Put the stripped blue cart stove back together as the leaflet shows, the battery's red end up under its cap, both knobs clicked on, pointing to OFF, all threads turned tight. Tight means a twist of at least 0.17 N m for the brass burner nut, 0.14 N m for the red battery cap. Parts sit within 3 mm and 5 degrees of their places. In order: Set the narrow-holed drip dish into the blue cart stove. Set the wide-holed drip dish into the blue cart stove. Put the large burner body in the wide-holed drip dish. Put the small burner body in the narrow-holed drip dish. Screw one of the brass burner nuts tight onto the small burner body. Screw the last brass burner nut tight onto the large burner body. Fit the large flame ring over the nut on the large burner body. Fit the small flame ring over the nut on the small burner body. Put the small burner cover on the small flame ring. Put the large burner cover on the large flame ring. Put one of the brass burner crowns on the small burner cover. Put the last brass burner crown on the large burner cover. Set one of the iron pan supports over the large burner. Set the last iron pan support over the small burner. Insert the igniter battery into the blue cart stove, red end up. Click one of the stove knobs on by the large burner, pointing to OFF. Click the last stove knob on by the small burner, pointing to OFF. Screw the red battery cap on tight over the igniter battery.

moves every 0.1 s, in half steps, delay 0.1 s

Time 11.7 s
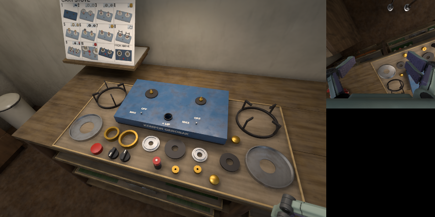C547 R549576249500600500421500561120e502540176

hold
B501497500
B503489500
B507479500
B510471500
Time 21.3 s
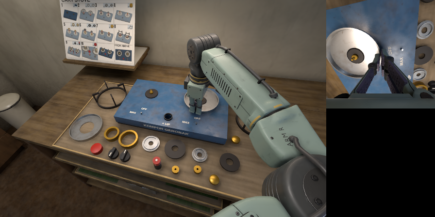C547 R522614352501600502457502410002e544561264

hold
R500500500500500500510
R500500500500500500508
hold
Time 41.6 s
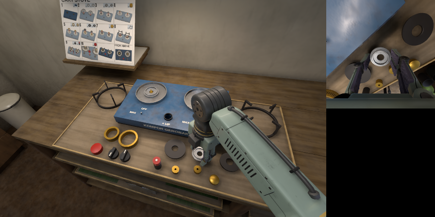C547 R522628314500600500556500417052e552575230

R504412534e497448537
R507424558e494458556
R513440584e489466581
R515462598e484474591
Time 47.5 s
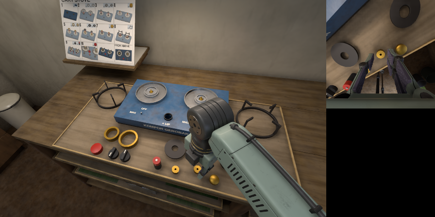C547 R518625301500600500563500423034e551574217

R500516500
hold
hold
R500500500500500500479
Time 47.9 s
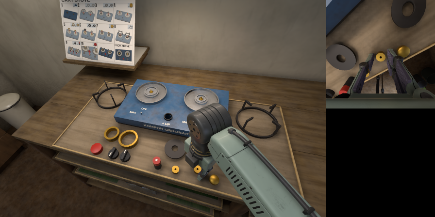C547 R518629301500600500563500423034e551576217

hold
hold
hold
hold
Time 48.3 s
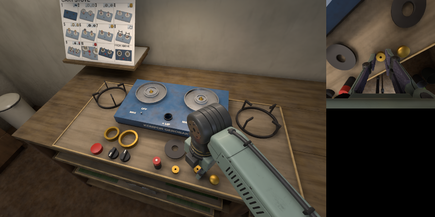C547 R518629301500600500563500423023e551576217

hold
hold
hold
R500498500
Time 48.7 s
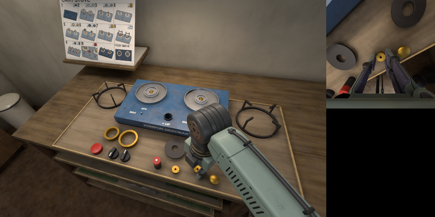C547 R518629301500600500563500423022e551576217

R501488502
R501474504500496500500
R503452516500492500500
R504436532498490501500
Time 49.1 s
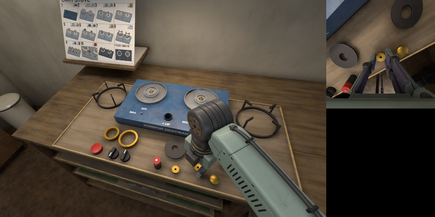C547 R518625302500600501565501424022e551575218

R509436558498486499500e506458559
R514446579500482500500e500462582
R516460593502478499500e497474587
R516470600502474499500e493482588
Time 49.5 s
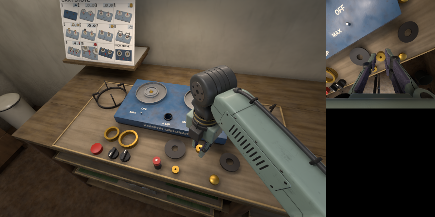C547 R520613315499600499573500431022e552568229

R517476604502470499500e488484591
R518478601502470499500e483484589
R518478601501472498500
R519478603501474498500
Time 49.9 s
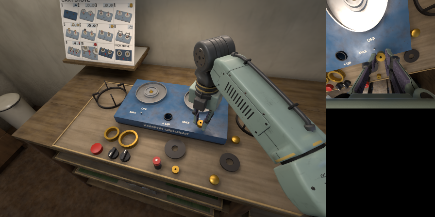C547 R524607335499600499585500448022e550564248

R518480605501478498500
R518482601502482499500e462486587
R517486597502486499500e458482580
R516492585503490497500
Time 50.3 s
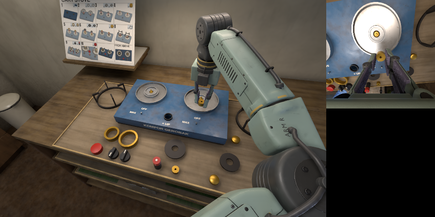C547 R527603357499600499592501461022e542562268

R512504559
R508512533
R506512513502500499500
hold
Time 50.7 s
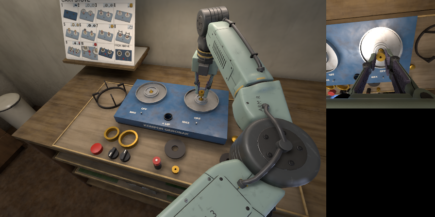C547 R529604368500600500593500464022e536560279

hold
hold
R501508502
R499518502
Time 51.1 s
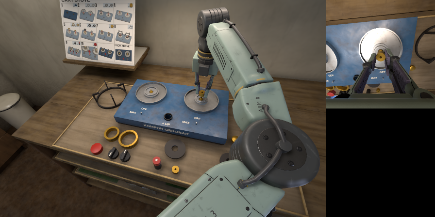C547 R529604368500600500593500464022e536561279

R498520501
R500518500
R502514499
R500514500
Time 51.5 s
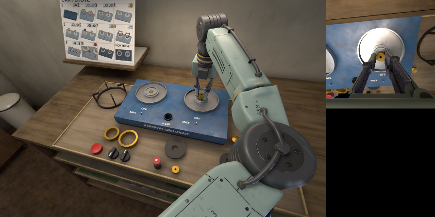C547 R529608368500600500593500464022e536563279

R500508500
hold
hold
R501502502500528500500
R501502502500560500500e499496502
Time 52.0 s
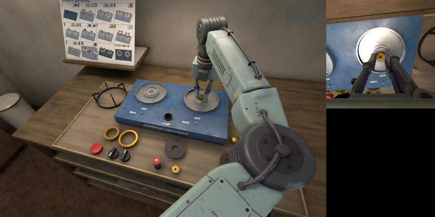C547 R529609368500600500593500464022e536564279

R501502502500586500500
R500502500500600500500e500492500
R500502500500608500500
R500502500500610500500
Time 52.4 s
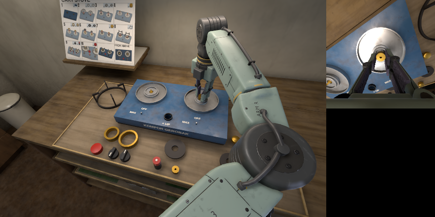C547 R529609368500600500562500421022e536563279

R500502500500608500500e500496500
R500502500500610500500
R500502500500610500500e500496500
R500502500500608500500
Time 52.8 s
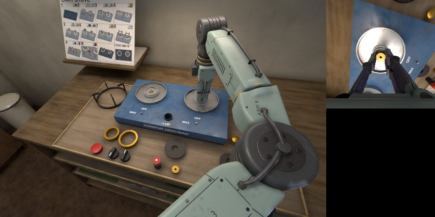C547 R529609368500600500488500401022e536562279

R500504500500608500500e499492498
R500504500500608500500
R500504500500608500500
R498504501500606500500e500498500
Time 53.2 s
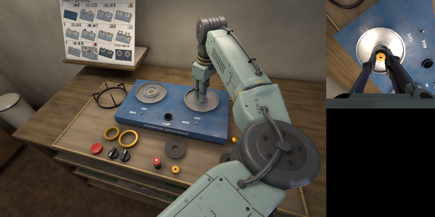C547 R529609368500600500422500438022e536561279

R498504501500606500500
R498504501501610502500e500492500
R498504501501608502500
R498504501500608500500
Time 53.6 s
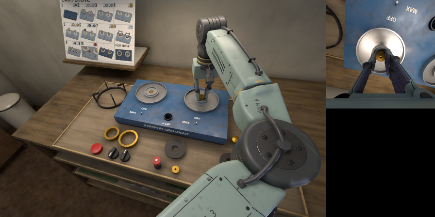C547 R529609368500600500400500510022e536561279

R498504501500608500500e499494498
R498504501500608500500
R498504501500608500500
R498504501501606502500e501496498
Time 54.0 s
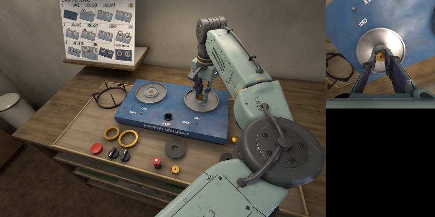C547 R529609368500600500436501577022e536559279

R498504501502610501500
R498504501500610500500e499492498
R499504502500608500500
R499504502500604500500e498492499
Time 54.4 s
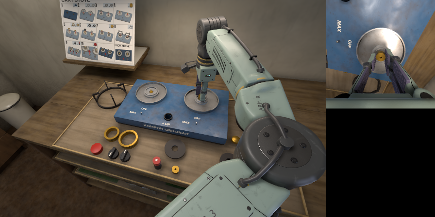C547 R529609368500600500508500600022e536558278

R499504502500596500500
R499504502500572500510
R499504502500514500508
R500502500502454499500e503500497
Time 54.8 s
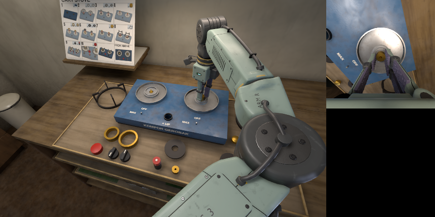C547 R529609368500600499567500574024e536557278

R500498500502410499500
R500498500500392500500e501504498
R500502500498384501500
R500500500500382500500e501506502
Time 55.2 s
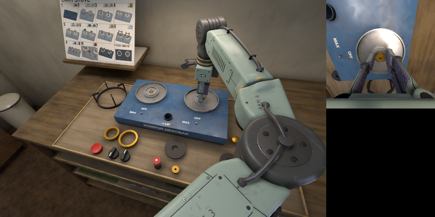C547 R529610368500600500523500597030e536558278

R500500500500384500500
R502500499500384500500e501506502
R500500500500382500500
R500500500500382500500e501506502
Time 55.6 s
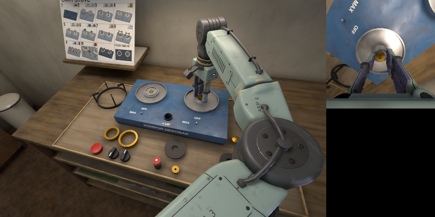C547 R529610368500600500443500582030e536560278

R500500500500386500500
R500500500500382500500e500502500
R500500500500382500500
R500500500499382498500e499500498
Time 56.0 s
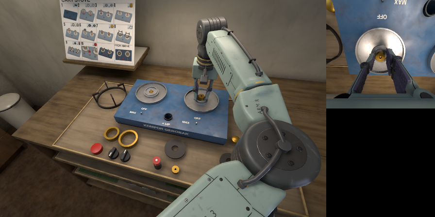C547 R529610368500600500401500513030e536561279

R500500500500384500500
R500500500500382500500
R500500500500384500500e501504498
R500502500500384500500
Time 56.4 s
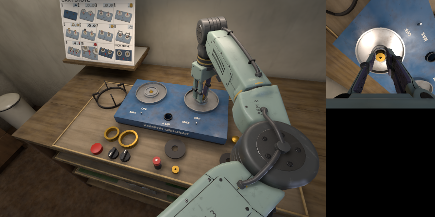C547 R529610368500600500424500435030e536562279

R500500500500382500500e500500500
R500500500500384500500
R500498500500384500500e500502500
R500500500500382500500
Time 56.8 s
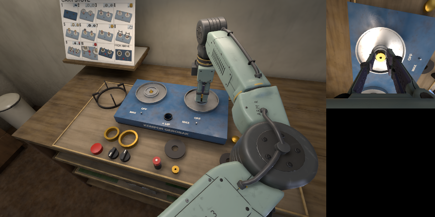C547 R529610368500600500497500400030e536563279

R500500500500384500500e500502500
R498502501500384500500
R500500500500398500500e500502500
R500500500500424500483
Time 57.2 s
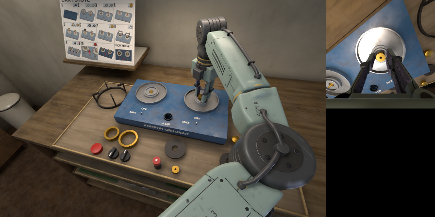C547 R529610368500600500572500431030e536564279

R500500500500482500500
R500500500500544500500e499494498
R500500500500588500500
R500500500500608500500
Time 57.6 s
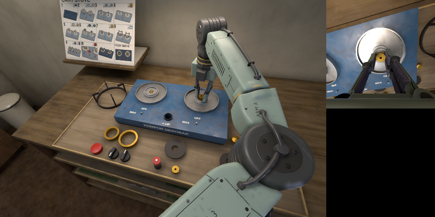C547 R529610368500600500583500444023e536564279

R498500501500616500500e501496496
R498500501500618500500
R498500501500618500500e501496496
R498500501500618500500
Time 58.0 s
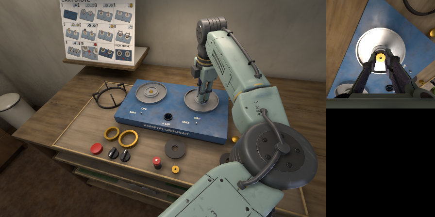C547 R529610368500600500519500402022e536563279

R498500501500618500500e499494498
R498500501500616500500
R498500501500616500500e499494498
R498500501500616500500
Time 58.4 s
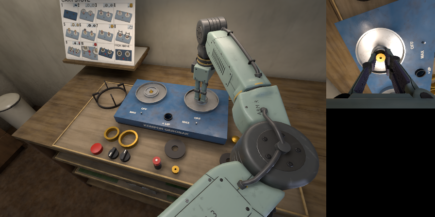C547 R529610368500600500439500421022e536562279

R498500501500616500500e499494498
R498500501502618499500
R498500501502616499500e501494498
R499500502500616500500
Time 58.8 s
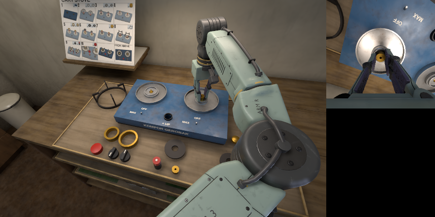C547 R529610368500600500400500492022e536561279

R499502502500618500500e498488499
R499502502502616499500
R499502502502616499500
R501502502501616502500e499492498
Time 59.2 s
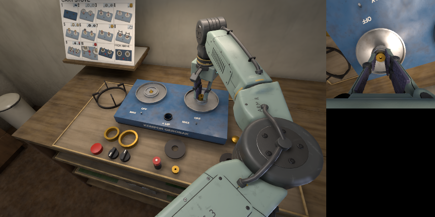C547 R529610368500600500428501569022e536560278

R501502502501616502500
R501502502502618499500
R501502502502616499500e501496498
R501502502500614500500
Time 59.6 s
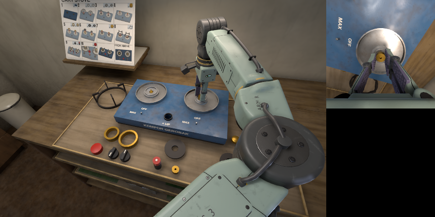C547 R529610368500600500502500600022e536559278

R500502500500600500500e499492498
R500500500500584500500
R500500500500550500500
hold
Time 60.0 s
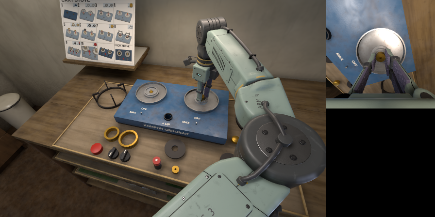C547 R529610368500600500567500574022e536557278

hold
hold
R500500500500468500510
R500500500500434500508e500500500
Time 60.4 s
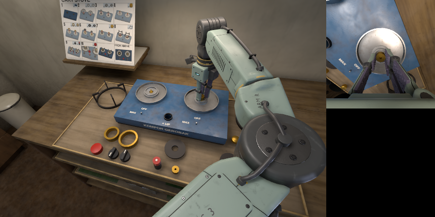C547 R529610368500600500574500568022e536557278

R500502500500406500500
R500500500500394500500
R500500500500384500500e502508499
R501500502500384500500
